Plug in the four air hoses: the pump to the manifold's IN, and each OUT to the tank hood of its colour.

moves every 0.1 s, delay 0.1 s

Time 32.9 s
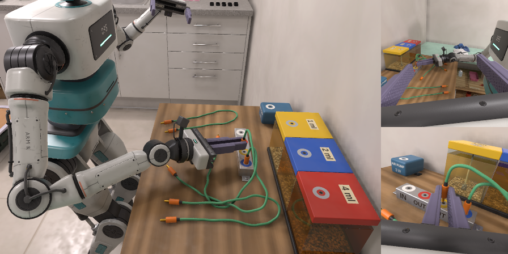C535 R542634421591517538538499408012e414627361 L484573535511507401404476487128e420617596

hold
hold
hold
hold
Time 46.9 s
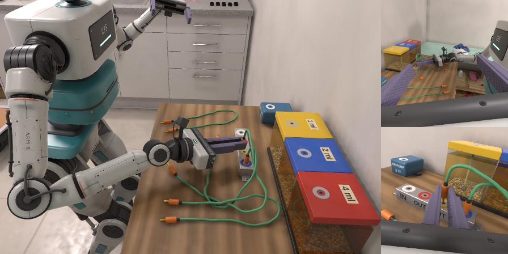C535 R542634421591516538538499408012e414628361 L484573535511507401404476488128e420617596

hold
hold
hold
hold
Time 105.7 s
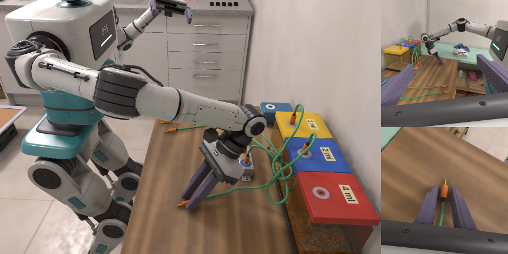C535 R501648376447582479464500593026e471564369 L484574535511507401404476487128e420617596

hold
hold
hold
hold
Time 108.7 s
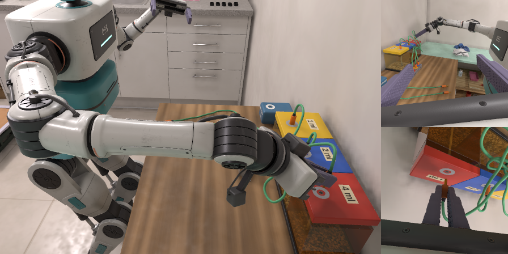C535 R570602354577556531463500593012e444567345 L484573535511507401404476487128e420617596

hold
R500500500
hold
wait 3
R500503500
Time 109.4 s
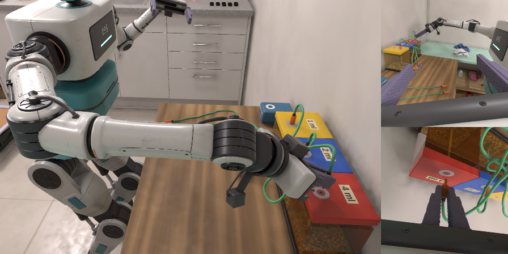C535 R570603354577556531463500593012e444567345 L484574535511507401404476487128e420617596

R500506499
R500507499
R500507499
R500507500
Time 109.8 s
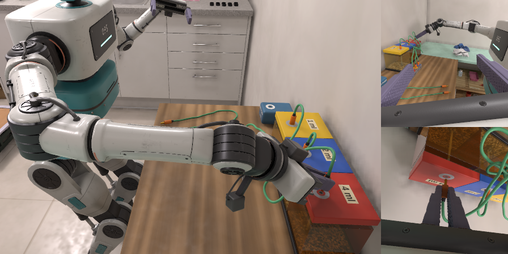C535 R570606354577556531463500593012e444568345 L484574535511507401404476487128e420617596

R500507500
R500508500500500501500
R500510500499500502500
R500511500
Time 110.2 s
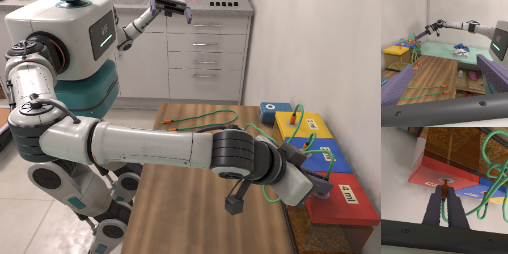C535 R570607354577556531463500593012e444568345 L484573535511507401404476487128e420617596

hold
hold
R499514500
R499519501499499504500
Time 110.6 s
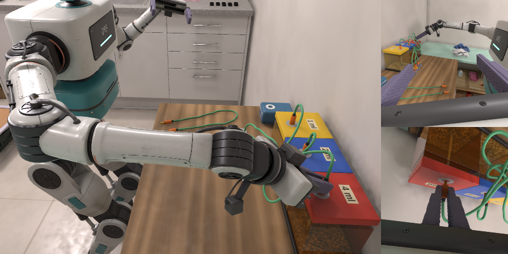C535 R570607354578555530463501593012e444569345 L484573535511507401404476488128e420617596

R498523501499499506500
R497525501498499506500
R496530501498499507500
R496533501498499509500
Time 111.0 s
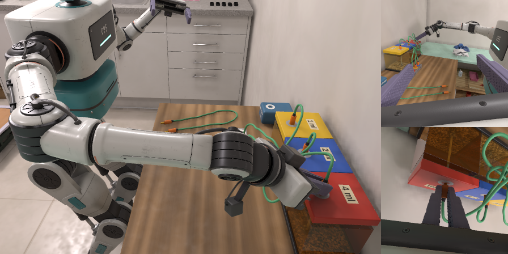C535 R570608354578556530463501593012e444569345 L484573535511507401404476488128e420617596

R496534501
R496532501498498508500
R497524501499499506500
R499515500500500503500
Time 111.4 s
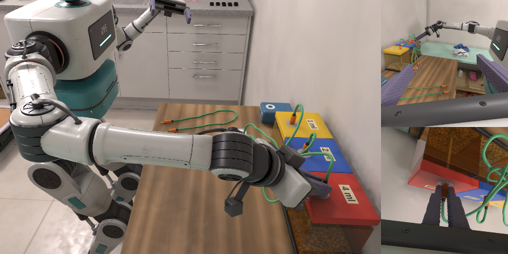C535 R570609354577556530463501593012e444569345 L484574535511507401404476488128e420617596

R500507500501500502500
R500502500501500501500
R500499500
R500497500
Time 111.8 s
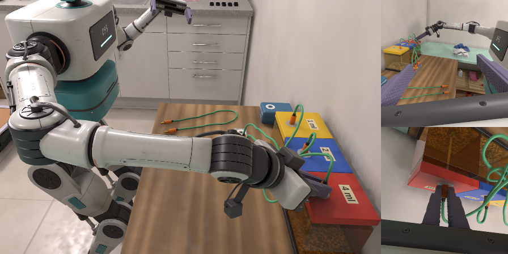C535 R570609354577556530463500593012e443570345 L484574535511507401404476487128e420617596

hold
hold
R500501500500499501500
R499506500499499502500
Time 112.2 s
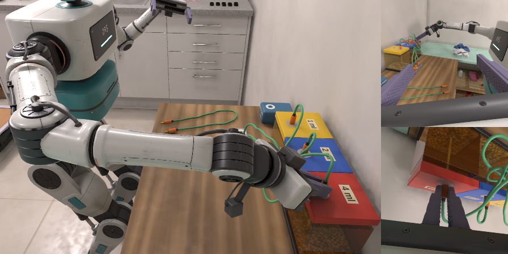C535 R570609354576557531463500593012e444569345 L484573535511507401404476487128e420617596

R498511501499500502500
R498516501499500503500
R497520501499499505500
R496525501498499506500
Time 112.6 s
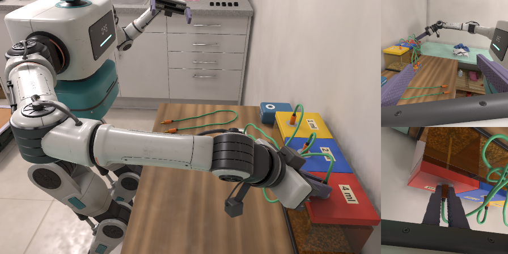C535 R570609354577556530463500593012e444569345 L484573535511507401404476488128e420617596

R496530501498499507500
R495534501498498509500e507501505
Re508499505
R495533501
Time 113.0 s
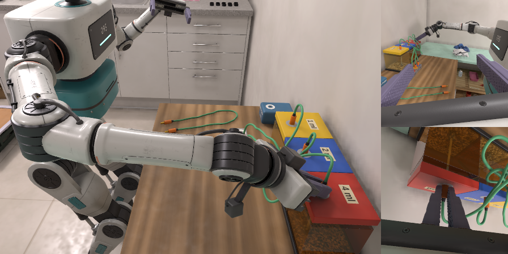C535 R570609354577557530463501593012e445569346 L484574535511507401404476488128e419617596

hold
hold
R497523501499499505500
R499513500500500503500
R500506500501500502500
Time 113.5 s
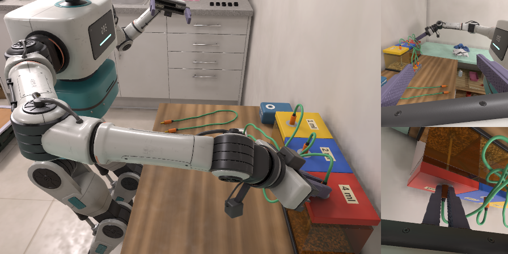C535 R570609354577556530463501593012e444569345 L484574535511507401404476488128e419617596

R500500500500500501500
R501497500500500500500
R501495500
hold
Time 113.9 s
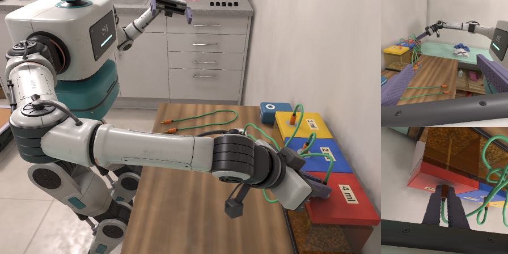C535 R570609354577557531463500593012e444569345 L484573535511507401404476487128e420617596

hold
R500497500500500498524
R500499500
R500500500
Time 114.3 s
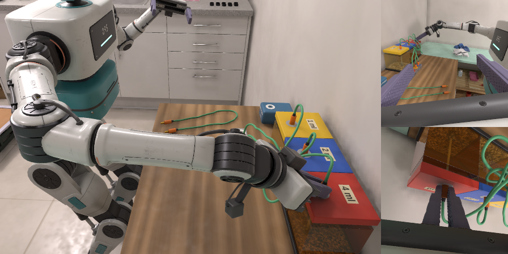C535 R570609354577557531463500593012e444569345 L484573535511507401404476487128e420617596

hold
hold
hold
R500502500
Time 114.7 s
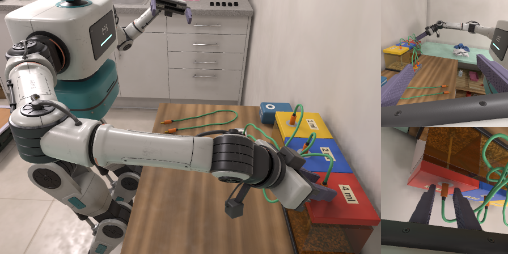C535 R570609354577556531463501593036e444569345 L484573535511507401404476487128e420617596

hold
hold
R489493496 L500502493503505497460
R477484491 L501504485507511494460
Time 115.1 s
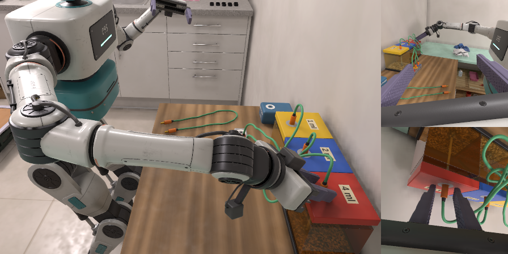C535 R568608353577556531463501593036e442569344 L484574534508508401403478490128e421616597

R468477487 L501506480510515493460
R464475487500499501500 L500508477510517492500
R464478493500494502500 L501510476509517491460
R465484500499488502500 L502512475509516492460
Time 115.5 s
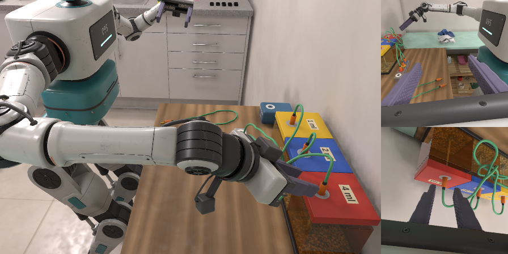C535 R553598348576557533460501592036e429566339 L485577524485523404401490513088e434604602

R467491506499483502500 L503514474508516492460
R469498513499479503500 L503517471507518492460e551504478
R471505519499476503500 L504520467507520492469e557514465
R472512524500473502500 L505524462508522492500e557510458
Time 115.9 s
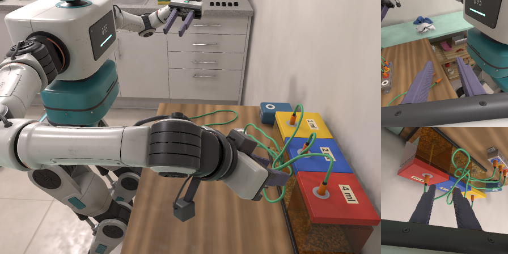C535 R539596353561560552435501576036e427567339 L486585511463537415408498539036e455603594

R472517525501472500500 L504528460507523492500e551498460
R476519523501475500500 L504532460506524492500e544489464
R481518519501478500500 L504534462505523493500e539485465
R485515515502481499500 L503536465505523494500e535484463
